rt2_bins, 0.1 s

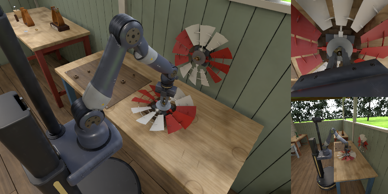R 484 -87 78, 0 0 -100, 34 -94 0, 17. Base. Camera -129 -493 779, 55 49 -68, 70 -71 4

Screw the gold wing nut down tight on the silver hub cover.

0 128 128 128 128 128 119 255 128 128 128
